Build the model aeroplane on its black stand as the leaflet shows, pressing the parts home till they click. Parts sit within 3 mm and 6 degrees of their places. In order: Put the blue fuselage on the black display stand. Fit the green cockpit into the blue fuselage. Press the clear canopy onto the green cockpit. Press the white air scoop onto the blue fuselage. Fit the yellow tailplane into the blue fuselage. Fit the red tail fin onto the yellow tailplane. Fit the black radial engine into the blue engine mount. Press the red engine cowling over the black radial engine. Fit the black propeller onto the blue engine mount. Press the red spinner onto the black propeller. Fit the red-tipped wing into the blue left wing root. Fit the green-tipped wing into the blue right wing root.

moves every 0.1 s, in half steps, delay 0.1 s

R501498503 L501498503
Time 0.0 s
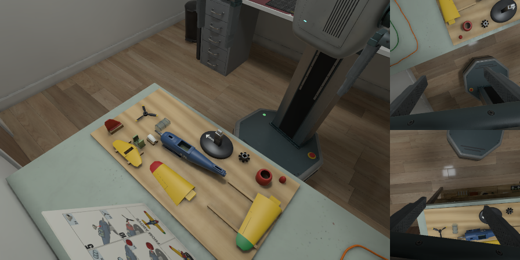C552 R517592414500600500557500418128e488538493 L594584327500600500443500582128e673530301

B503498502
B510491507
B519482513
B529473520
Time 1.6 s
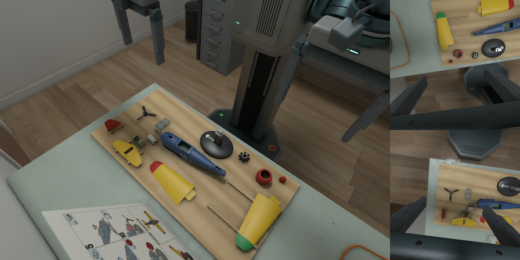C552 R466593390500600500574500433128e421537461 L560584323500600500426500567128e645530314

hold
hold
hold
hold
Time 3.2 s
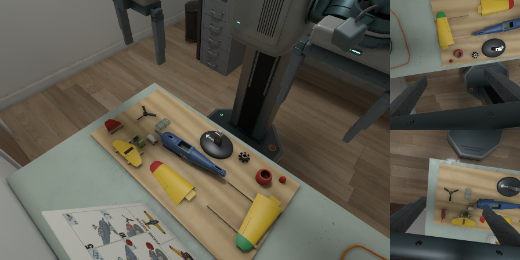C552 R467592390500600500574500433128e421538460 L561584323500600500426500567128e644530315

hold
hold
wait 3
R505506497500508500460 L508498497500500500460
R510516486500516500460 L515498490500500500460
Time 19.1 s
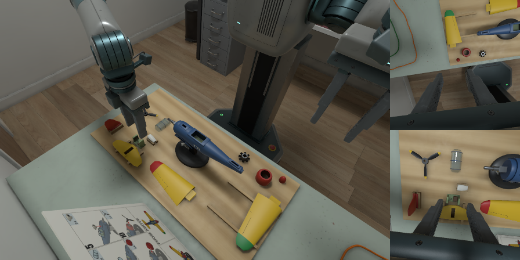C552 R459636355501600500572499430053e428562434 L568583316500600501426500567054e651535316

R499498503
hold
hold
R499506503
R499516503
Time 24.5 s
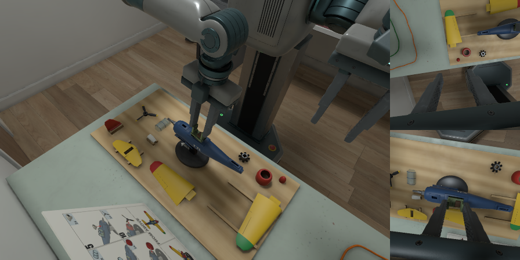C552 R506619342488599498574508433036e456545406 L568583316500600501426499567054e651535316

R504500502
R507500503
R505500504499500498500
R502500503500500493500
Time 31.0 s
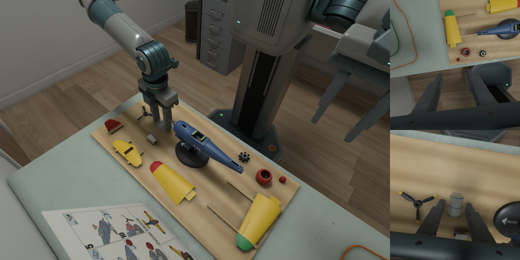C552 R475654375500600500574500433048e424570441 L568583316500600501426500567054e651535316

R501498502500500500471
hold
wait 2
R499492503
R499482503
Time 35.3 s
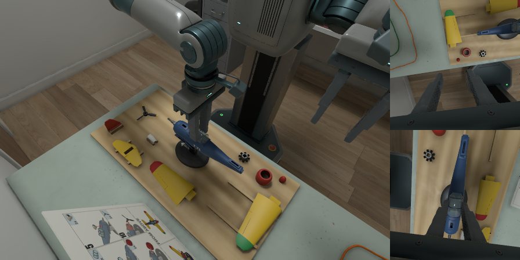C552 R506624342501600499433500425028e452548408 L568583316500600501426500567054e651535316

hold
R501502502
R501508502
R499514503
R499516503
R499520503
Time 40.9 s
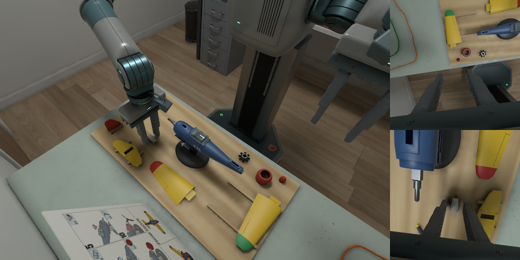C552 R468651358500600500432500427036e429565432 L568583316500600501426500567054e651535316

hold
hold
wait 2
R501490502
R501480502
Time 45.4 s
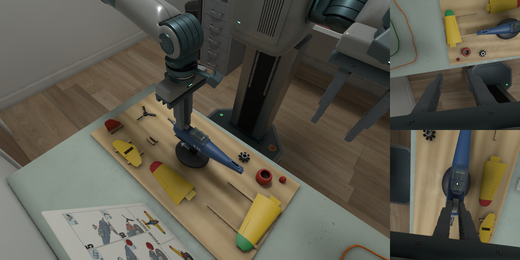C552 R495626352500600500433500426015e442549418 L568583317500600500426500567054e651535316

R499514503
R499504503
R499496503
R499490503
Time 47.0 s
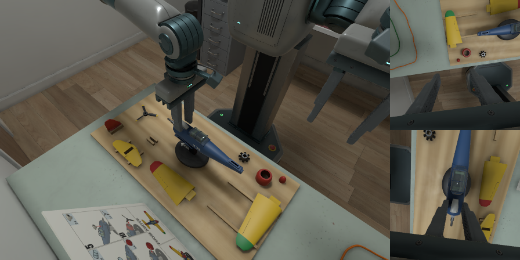C552 R495625351500600500433500426029e442548418 L567584316500600500425500566066e650534315

R499450510500500500540 L403520527500464500500e410458482
R500436533 L372530535500452500500e380450480
R501430561 L355538541500444500500e358454480
R500428600 L347548544498442501500e349462483
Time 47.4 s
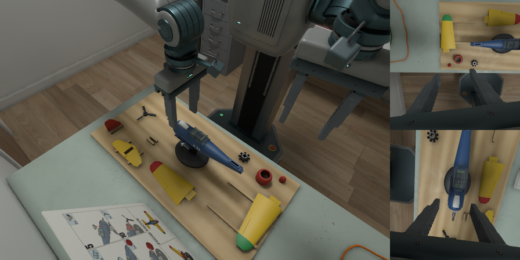C552 R495618353500600500433500426069e442545419 L553587320501600500414500551066e639529313

R504432631 L347558544498440501500e342472488
R505434652 L347566544499442503500e341484493
R504436661 L349572543499442503500e340494499
R504440657 L351576542499442503500e339504504
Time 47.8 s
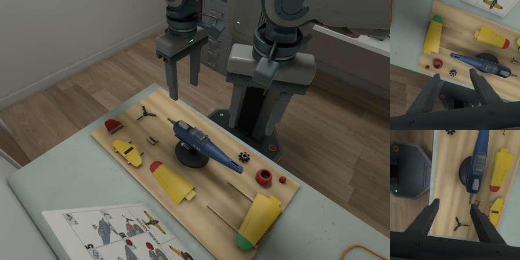C552 R495608372500600499433499426069e436537430 L530596326501600500402501522066e615523311

R505444647 L352578541499442503500e338512512
R503456619 L352582541499444503500e338518519
R503468586 L354582539499444503500
R502482551 L354582539499444503500
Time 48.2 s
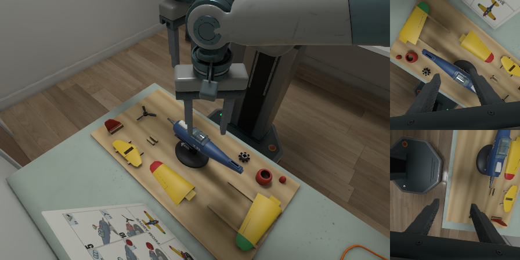C552 R496600393500600499433499426069e430530445 L507608332501600500400501491066e591523313

L356584538499444503500
R502496511 L356584538499444503500
L356584538497444502500
L356582538497444502500e352560565
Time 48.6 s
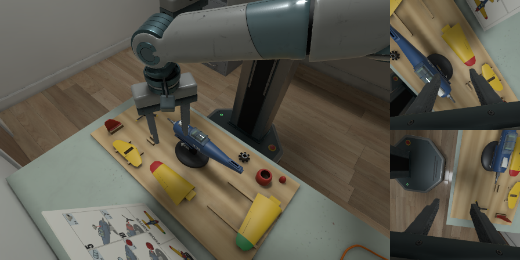C552 R496598398500600500433500426069e429528449 L485621338501600501407502462066e567529318

L357582540497444502500e356568572
L363578539499446503500e368570576
L374572534499450503500
L400556526498460504500
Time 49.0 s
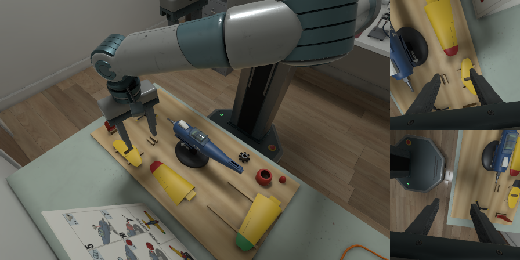C552 R496598398500600500433500426069e429528448 L463634344502600500422502437066e544538328

L429540520498472504500
L459520510498484504500
hold
hold
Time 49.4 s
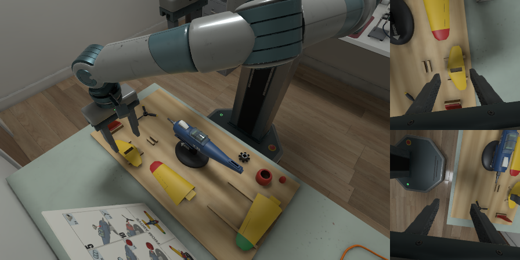C552 R496598398500600500433500426069e429528448 L451640347501600500433501426066e532546337

L500500500
hold
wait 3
R504498500 L506498498
hold
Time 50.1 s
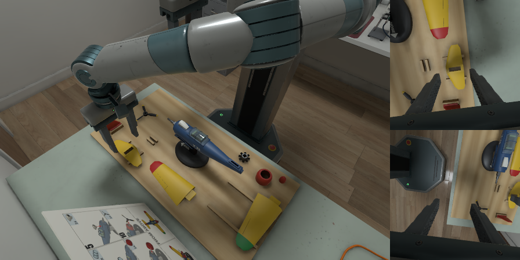C552 R496598398500600500433500426069e429528449 L451640347500600500433500426066e531547337

L505498497
R504498500
hold
hold
L503506501
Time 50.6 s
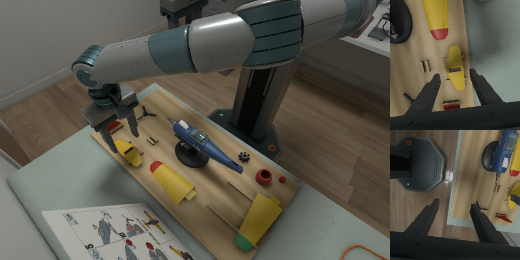C552 R496598398500600500433500426069e429528448 L451640346500600500433500426066e532547337

L504516502
L504532502
L504546502
L503552501
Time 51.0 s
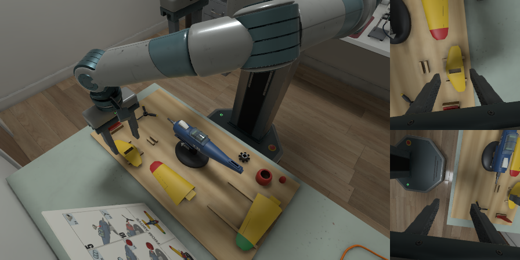C552 R496598398500600500433500426069e429528448 L451643346501600500433500426066e532548337

L503550501
L503540501
L503526501
L503514501
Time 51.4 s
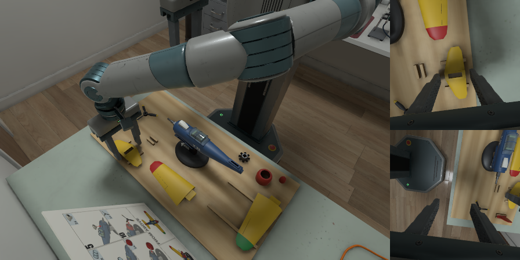C552 R496598398500600500433500426069e429528448 L451651346501600500433500426066e530553337

hold
hold
hold
L503498501500500500460
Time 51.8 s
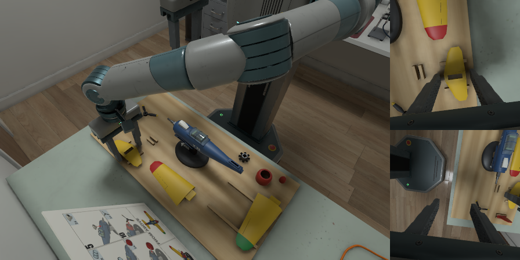C552 R496598398500600500433500426069e429528448 L451653346500600500433500426066e530554337

L503498501500500500460
L503498501500500500460
L503498501500500500490
L503498501500500500490
L503498501500500500490
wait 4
L501492502
L503482501
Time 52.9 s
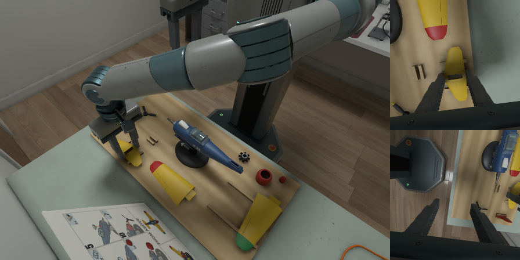C552 R496598398500600500433500426069e429528448 L451653346501600500433500426047e530554337

L504466500
L511450498500494500500
L534432490500482500500
L564418480500464500500
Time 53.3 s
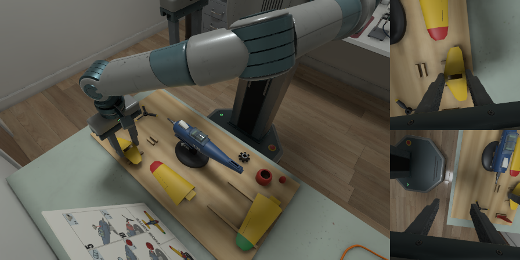C552 R496598398500600500433500426069e429528448 L452648346501600500434500425047e531552336

L595408470500448500500e582410450
L618404465500434500500e601398447
L631404460500426500500e614396448
L638408459502422499500e623400454
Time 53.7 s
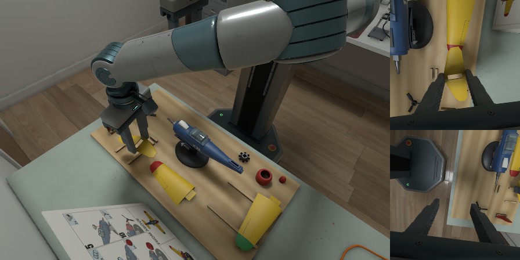C552 R496598398500600500433500426069e429528448 L465634342500600499456499410047e542539330

L645416456502418499500
L649428454502416499500
L655446452502412499500e643448455
L659466452502410499500e649474451
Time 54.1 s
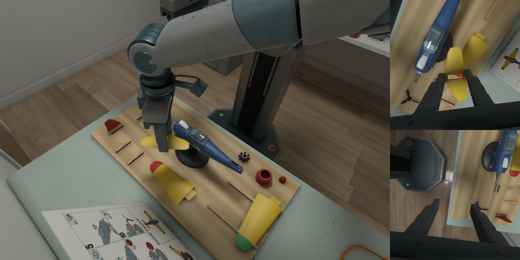C552 R496598398500600500433500426069e429528448 L487622335499600499498499400047e562523323

L662488452502408499500e654506443
L661504451501408497500e656530442
L653514453501412497500e650540448
L639518458501420497500e639548458
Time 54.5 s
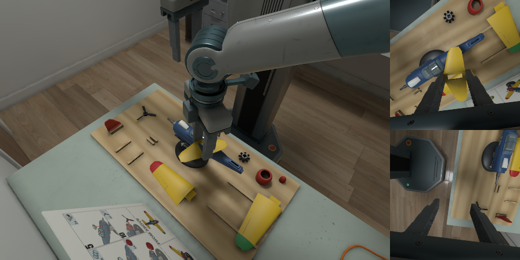C552 R496598397500600500433500426069e429528448 L511620327499600500545500411047e586520315

L610516467501436497500e613548468
L579512478499454498500e581540478
L547506488499474498500e546524490
hold
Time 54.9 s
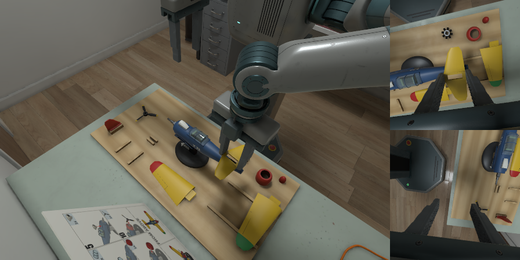C552 R496598397500600500433500426069e429528448 L528622322500600500572500430047e606527309

hold
L503498501500498500500
hold
hold
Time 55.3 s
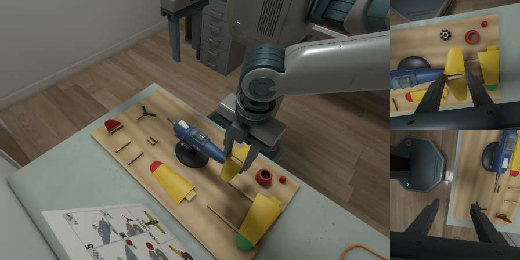C552 R496598397500600500433500426069e429528448 L529623321500600500574500433047e609528309

hold
hold
L498498504
hold
hold
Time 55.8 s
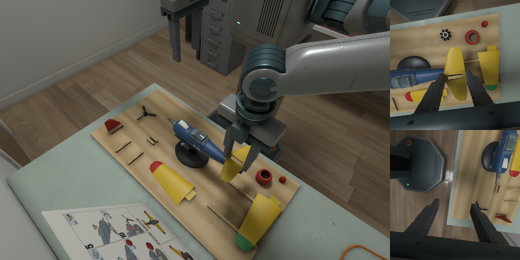C552 R496598397500600500433500426069e429528448 L529623321500600500574500433047e609528309

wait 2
L500502504
L500506504
L500512504498500501500
L500516504
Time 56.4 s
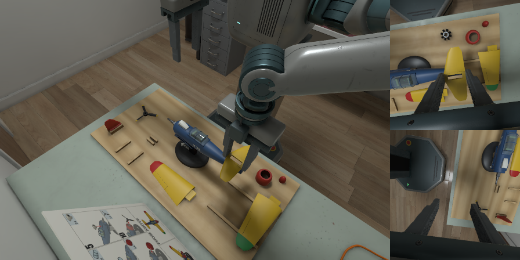C552 R496598397500600500433500426069e429528448 L529623321500600500574500433047e609528309

L499514503
L499510503
L499506503
L501506502
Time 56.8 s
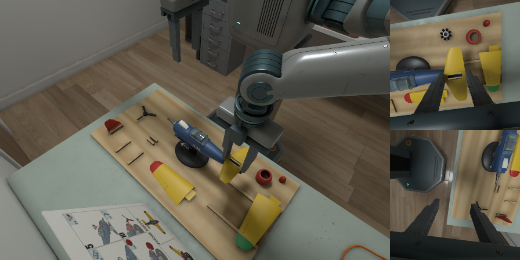C552 R496598397500600500433500426069e429528448 L529626321500600500574500433047e608529308

L501506502
L501506502
L501506502
L501506502
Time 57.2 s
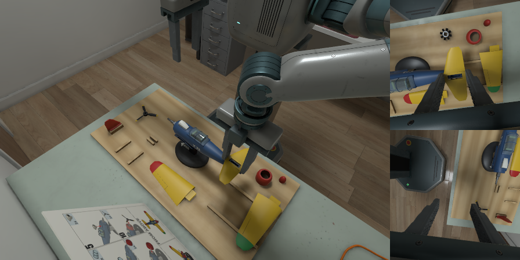C552 R496598397500600500433500426069e429528448 L529627321499600500574500433047e608530308

hold
hold
L499500503
hold
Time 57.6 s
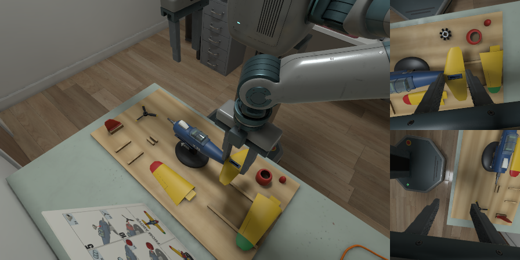C552 R496598397500600500433500426069e429528448 L529628321500600500574500433047e608531308

hold
L499498503500500500513
hold
hold
hold
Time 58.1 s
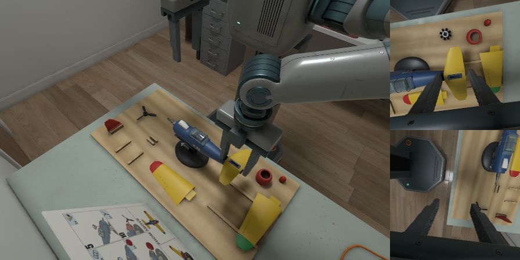C552 R496598397500600500433500426069e429528448 L529628321499600500574500433060e608531308

L499494503
L499488503
L499474503
L498456504
L480446513498500501470
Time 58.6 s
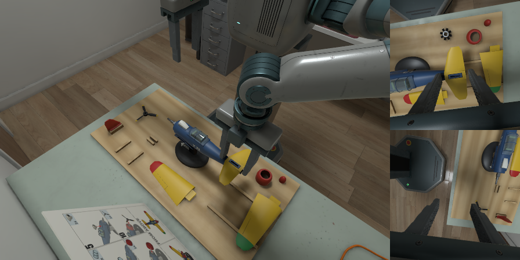C552 R496598397500600500433500426069e429528448 L529627321500600500574500433060e608530308

L449448531
L411460550e400468519
L377480568e362474525
L356498576e337486532
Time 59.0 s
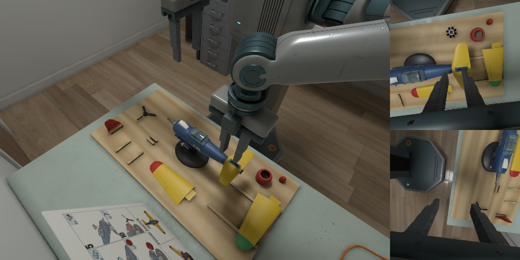C552 R497598397500600500433500426069e429528448 L523619325499600499574500433030e603526310

L346514583502500499500e327502538
L345522584
L346530585
L345534584
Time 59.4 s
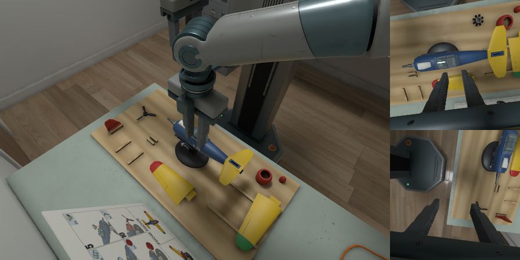C552 R496598397500600500433500426069e429528448 L501620336501600500574499433030e578524315

L346540583
L346542583
L346542583
L346542583
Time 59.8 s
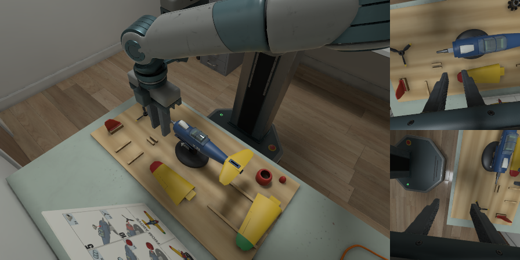C552 R496598398500600500433500426069e429528448 L477626348501600500574499433030e553530325

L347540580e360568604
L351540579499502503500e369570613
L358538575e379576619
L379532564
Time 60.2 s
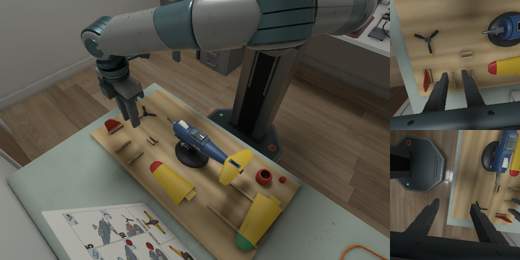C552 R496598398500600500433500426069e429528448 L453632361501600501574499433030e531540340

L407524548
L441516531
hold
hold
